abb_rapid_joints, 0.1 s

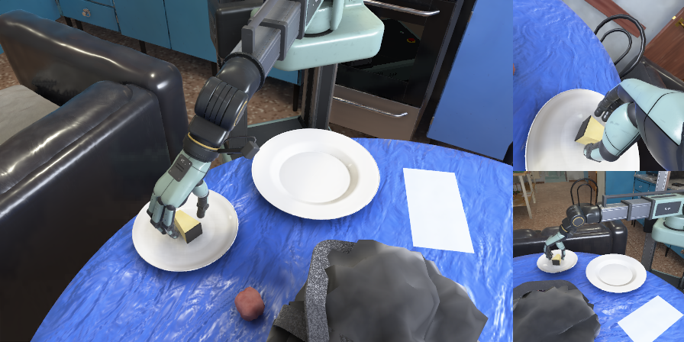R joints 36 92 101 115 -19 -59 33, 610 -456 43, 1 0 -100, 43 -90 0, 47, tips 15 16 124, 21 78 125, 4 78 125, -13 78 122. Torso joints 483. Camera 1120 -474 677, -67 20 -71, 29 96 0
MoveAbsJ [36.1,91.9,101.0,115.1,-19.2,-59.5,33.3], vmax, fine, tool0;
g_MoveTo 46.9;
Set_thumb [15.0,16.1,124.4];
Set_index [21.2,78.1,125.4];
Set_middle [4.0,78.0,125.5];
Set_ring [-12.8,78.4,121.9];
Set_torso [482.9];

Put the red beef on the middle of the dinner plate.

MoveAbsJ [34.2,95.5,110.1,124.0,-17.0,-62.1,29.4], vmax, fine, tool0;
g_MoveTo 66.0;
Set_thumb [15.0,5.1,124.4];
Set_index [21.2,89.2,125.4];
Set_middle [4.1,89.0,125.5];
Set_ring [-12.8,89.4,121.9];
